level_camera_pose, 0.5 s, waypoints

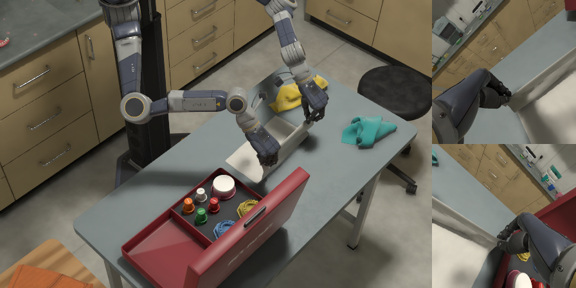R 163 1441 1229, 0 100 0, 79 0 -62, 0, tips 15 36 125, 24 49 125, 9 51 126, -10 43 56, -22 42 51. L 319 1441 1414, 0 100 0, -71 0 71, 0, tips 13 -40 125, 24 -48 125, 2 -50 125, -10 -43 56, -22 -42 51. Base. Camera 2353, 0 74 67, 100 0 0
R541860557500600500579500438000t500500500i500500500m500500500r500500500l500500500 L580860603500600500429500571000t500500500i500500500m500500500r500500500l500500500 B500500500

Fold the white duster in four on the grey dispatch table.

R546860553500600500579500438000t502527489i497489495m497489494l501499501 L585860599500600500429500571000t505474489i497509496m503511494r500501500l501500500
